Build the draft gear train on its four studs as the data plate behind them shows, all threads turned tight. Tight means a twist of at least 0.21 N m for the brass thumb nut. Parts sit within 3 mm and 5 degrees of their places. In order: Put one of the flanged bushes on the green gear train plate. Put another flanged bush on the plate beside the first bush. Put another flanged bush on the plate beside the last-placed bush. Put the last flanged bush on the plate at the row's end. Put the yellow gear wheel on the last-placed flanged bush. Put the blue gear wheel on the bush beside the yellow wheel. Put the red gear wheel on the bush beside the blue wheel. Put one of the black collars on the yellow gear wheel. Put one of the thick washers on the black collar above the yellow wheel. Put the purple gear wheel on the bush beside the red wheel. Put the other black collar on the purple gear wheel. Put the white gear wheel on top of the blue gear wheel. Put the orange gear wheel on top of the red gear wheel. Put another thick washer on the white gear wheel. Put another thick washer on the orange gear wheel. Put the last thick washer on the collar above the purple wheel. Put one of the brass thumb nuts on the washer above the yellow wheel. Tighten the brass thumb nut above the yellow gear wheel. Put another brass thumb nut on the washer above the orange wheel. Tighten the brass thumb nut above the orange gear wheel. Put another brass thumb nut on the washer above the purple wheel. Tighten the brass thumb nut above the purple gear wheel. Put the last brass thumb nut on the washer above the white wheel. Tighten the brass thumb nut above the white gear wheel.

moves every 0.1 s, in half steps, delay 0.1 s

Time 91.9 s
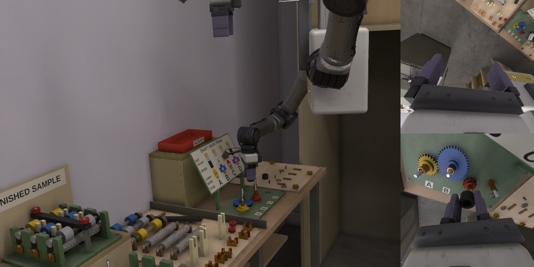C513 R537660702500600500491500600029e583613767 L513508557500600500517500598094e585485525

R458502410
R464508421
R477518449
R487520474
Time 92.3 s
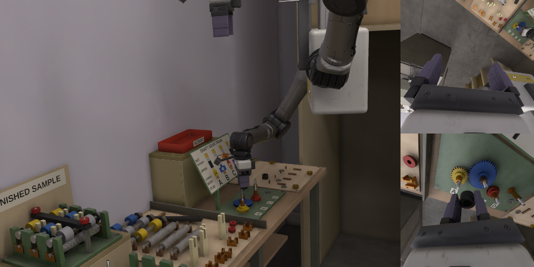C513 R529661684500600500491500600029e574617752 L513508557500600500517500599094e585485525

R497516494
R500506498
hold
hold
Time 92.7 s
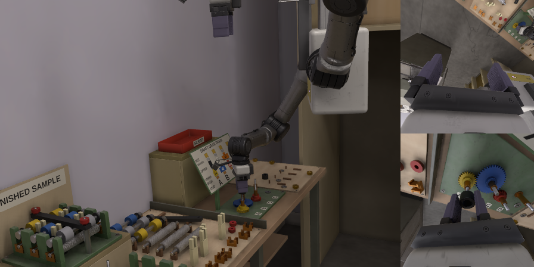C513 R528664682500600500491500600029e574618750 L513508557500600500517500599094e585485525

R500516502
R500534502
R500540500
R500534500e502502498
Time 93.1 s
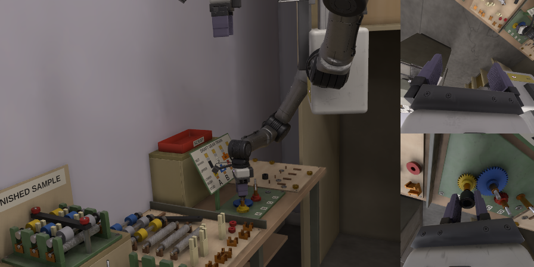C513 R528669683500600500491500600029e575619749 L513508557500600500517500599094e585485525

R498530500
R498530502
R502526500
R502524500500500500513
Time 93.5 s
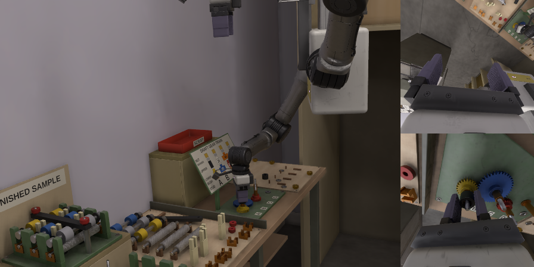C513 R528675683500600500491500600029e575619749 L513508557500600500517500599094e585485525

R500514500
hold
hold
hold
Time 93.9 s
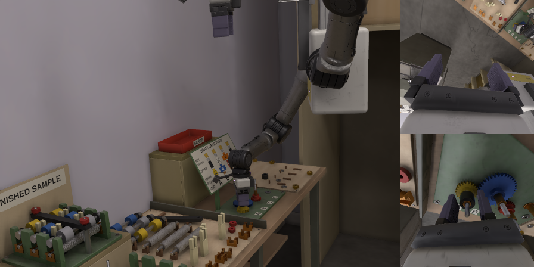C513 R528677683500600500491500600042e576620748 L513508557500600500517500599094e585485525

hold
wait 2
R500476500
R500454502
R509436515
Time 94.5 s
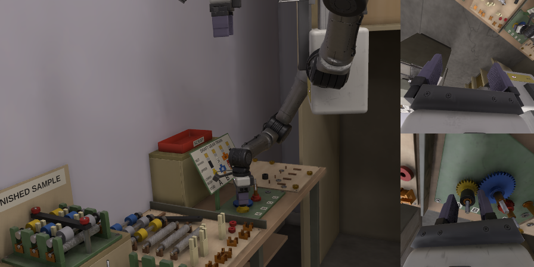C513 R528672683500600500491500600042e575619749 L513508557500600500517500599094e585485525

R520434531500500500496
R538450556
R552470578
R562490591e560470589
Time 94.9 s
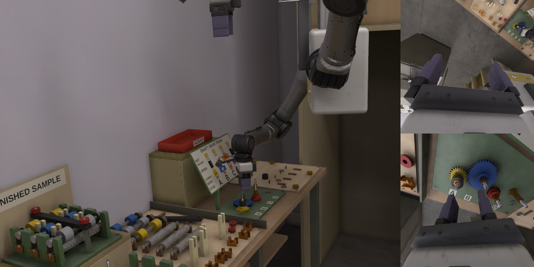C513 R535662693500600500491500600038e581616761 L513508557500600500517500599094e585485525

R563502595e564464588
R563510593e570460585
R563512593
R562518591
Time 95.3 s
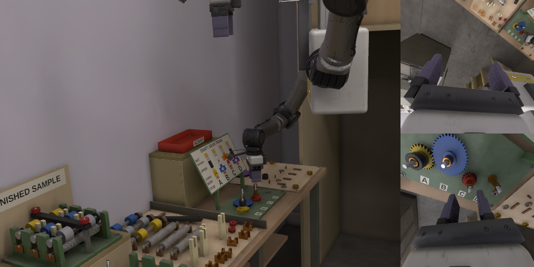C513 R548663712500600500491500600038e595608778 L513508557500600500517500599094e585485525

R560528589
R552544578
R544556563
R527554536
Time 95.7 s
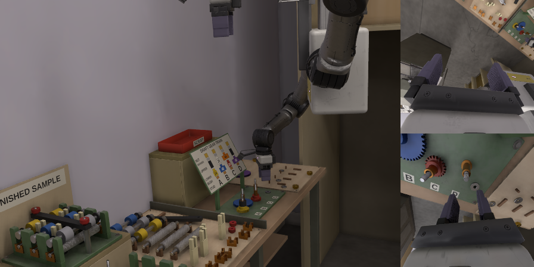C513 R559671728500600500491500600038e607599789 L513508557500600500517500598094e585485525

R511544516
R500528502
R500516500
hold
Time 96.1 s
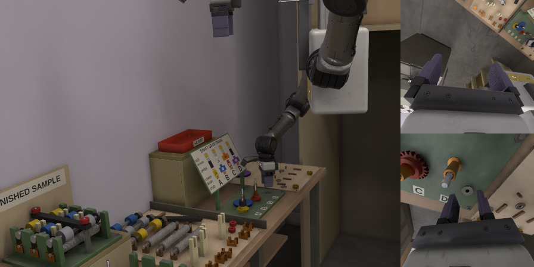C513 R560678730500600500491500600038e609600788 L513508557500600500517500599094e585485525

hold
hold
R500512500
R500526500
R502532500
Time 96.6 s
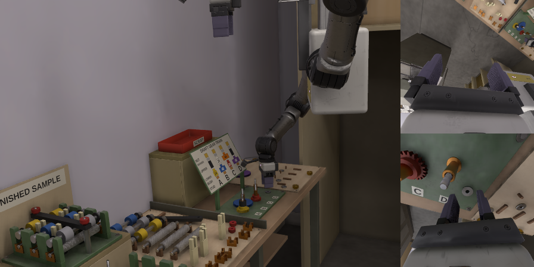C513 R560679730500600500491500600038e609601787 L513508557500600500517500599094e585485525

R502530500
R500522502
R500516500
hold
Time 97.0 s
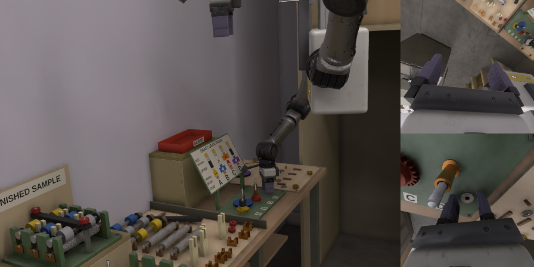C513 R560685730500600500491500600038e609603785 L513508557500600500517500599094e585485525

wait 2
R498500500500500500462
hold
R500500500
hold
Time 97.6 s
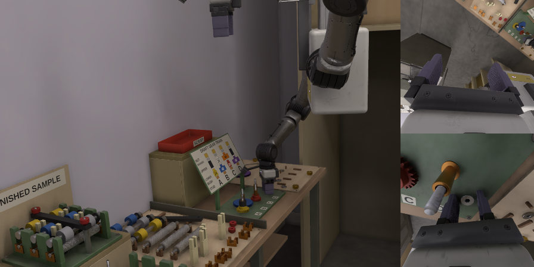C513 R560686730500600500491500600038e609604785 L513508557500600500517500599094e585485525

hold
hold
hold
hold
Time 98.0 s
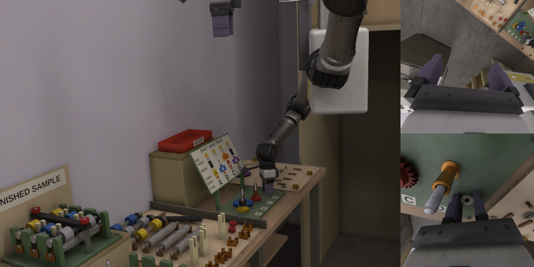C513 R560686730500600500491500600025e609604785 L513508557500600500517500599094e585485525

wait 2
R500478500
R497454496
R487430486e484480515
R479420471
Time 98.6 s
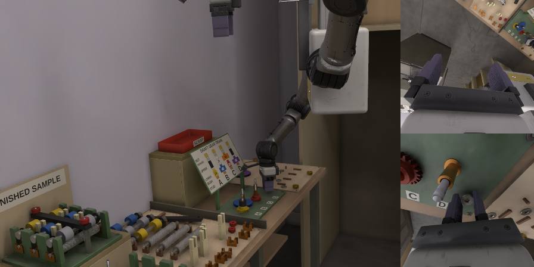C513 R560680730500600500491500600025e608601787 L513508557500600500517500599094e585485525

R464424447
R453440429
R445460418
R440474413
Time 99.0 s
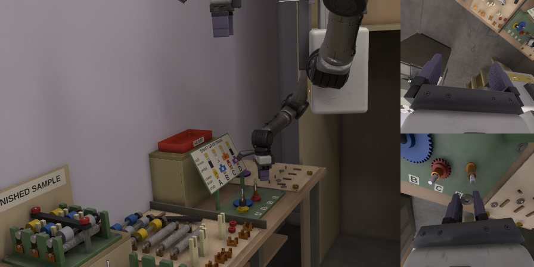C513 R552665718500600500491500600025e599606782 L513508557500600500517500599094e585485525

R440486411
R440492409
R440496409
R440500411
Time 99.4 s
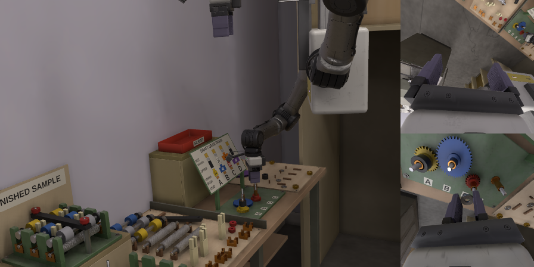C513 R540663700500600500491500600025e585615765 L513508557500600500517500599094e585485525

R447504418e438518423
R455508429
R470514455
R484520478
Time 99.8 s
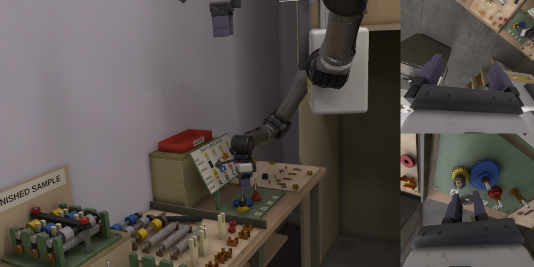C513 R530664684500600500491500600025e574618751 L513508557500600500517500599094e585485525

R495514495
hold
R500500500
hold
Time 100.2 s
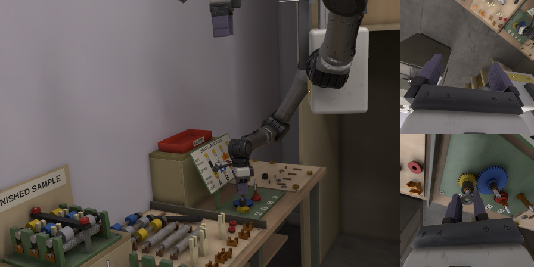C513 R529666682500600500491500600025e574618750 L513508557500600500517500599094e585485525

hold
R500506502
R500514502
R500526502
R500530500
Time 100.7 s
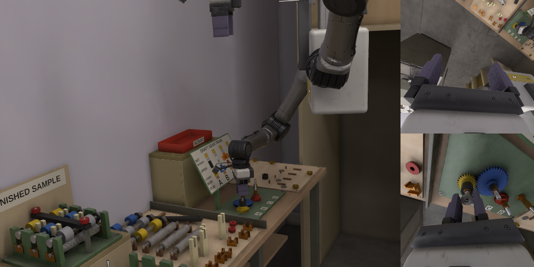C513 R529669683500600500491500600025e575619750 L513508557500600500517500599094e585485525

R500530500
R500524500500500500513
R500514500
hold
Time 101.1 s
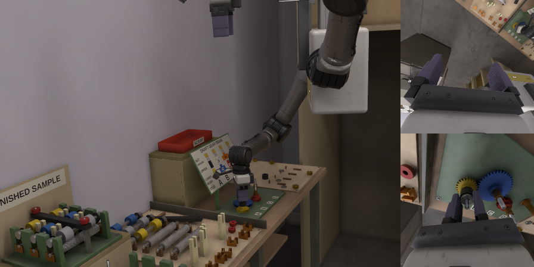C513 R529674683500600500491500600025e576619749 L513508557500600500517500599094e585485525

hold
hold
hold
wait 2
R503478504
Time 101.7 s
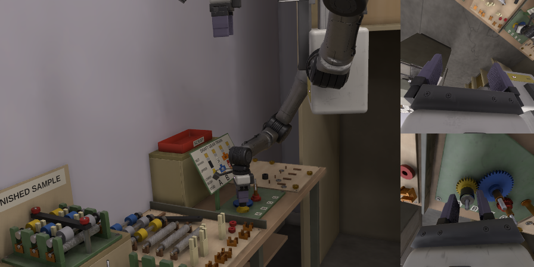C513 R529674683500600500491500600038e576619749 L513508557500600500517500599094e585485525

R504454513
R513440540
R523444571500500500504
R535460595
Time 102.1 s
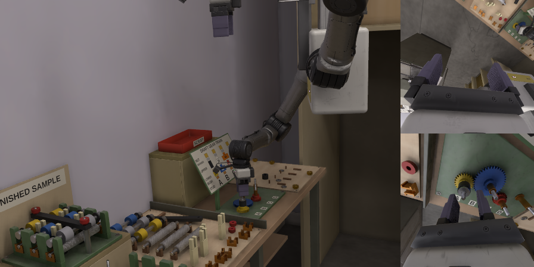C513 R530665688500600500491500600038e578616757 L513508557500600500517500599094e585485525

R539476607e547460595
R539490609
R537496609
R537500609
